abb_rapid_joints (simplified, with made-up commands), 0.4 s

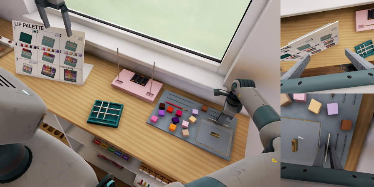R joints 87 46 -99 72 -88 78 -64, 705 -414 23, 0 0 -100, 100 -1 0, 18. L joints 116 58 -98 86 -77 105 -151, 605 457 318, 0 0 -100, 0 -100 0, 128. Torso joints 659. Base. Camera 42 -243 813, 60 26 -76, 45 -89 6
T_ROB_R: MoveAbsJ [87.0,46.2,-99.4,71.6,-88.3,78.1,-64.3], v10, fine, tool0;
T_ROB_R: g_MoveTo 17.7;
T_ROB_L: MoveAbsJ [116.3,57.8,-97.9,85.9,-77.1,105.2,-151.0], v10, fine, tool0;
T_ROB_L: g_MoveTo 128.0;
Set_torso [659.0];
Set_base [0.0,0.0,0.0];

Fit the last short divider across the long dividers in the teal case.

T_ROB_R: MoveAbsJ [86.9,46.1,-99.4,71.4,-88.3,78.1,-64.3], v10, fine, tool0;
T_ROB_R: g_MoveTo 0.0;
Set_base [0.1,0.0,0.0];
